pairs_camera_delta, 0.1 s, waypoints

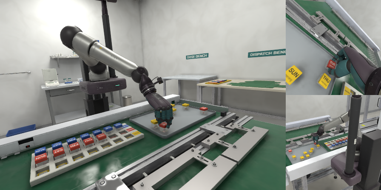R 89 121 602, 8 97 21, 66 11 -74, 15, tips 15 26 125, 15 67 126, 6 44 74, -10 40 66, -21 39 59. Base. Camera 286, -8 -98 -21

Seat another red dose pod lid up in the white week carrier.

position x=+0 y=+0 z=+0 rotation rx=+0.1 ry=+0.6 rz=+0.2 grip=-15 thumb thumb_x=+1 thumb_y=+9 thumb_z=-3 index index_x=+1 index_y=-9 index_z=-3 middle middle_x=+0 middle_y=+0 middle_z=-2 ring ring_x=+0 ring_y=+0 ring_z=-2 little little_x=+0 little_y=+0 little_z=-1 | base forward=-1 left=+0 turn_left=+0.0
